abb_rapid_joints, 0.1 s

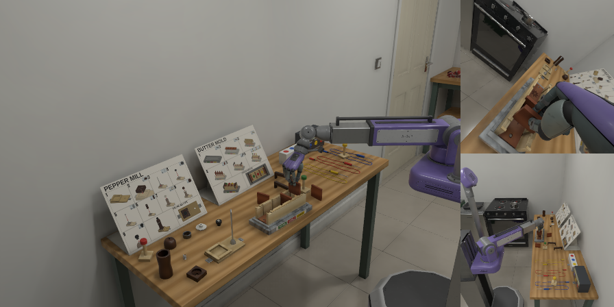R joints -38 91 144 29 -68 -54, 537 492 1004, -1 -1 -100, 8 100 -1, 5, tips 15 38 122, 21 59 122, 4 58 123, -8 31 78, -18 32 71. Torso joints 699. Base. Camera -353 1833 1865, 63 -66 -40, -74 -67 -5
MoveAbsJ [-37.5,90.7,143.6,29.0,-67.6,-53.7], vmax, fine, tool0;
g_MoveTo 5.2;
Set_thumb [15.4,38.4,122.2];
Set_index [21.2,58.8,122.0];
Set_middle [3.6,58.4,123.1];
Set_ring [-8.3,31.3,77.9];
Set_little [-18.4,31.8,70.6];
Set_torso [698.9];
Set_base [0.0,0.0,0.0];

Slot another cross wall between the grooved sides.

g_MoveTo 0.0;
Set_thumb [16.5,54.1,115.8];
Set_index [20.7,50.5,119.6];
Set_middle [4.0,53.3,120.9];
Set_ring [-8.3,31.1,77.4];
Set_little [-18.1,32.0,71.0];
Set_base [0.0,0.1,0.0];
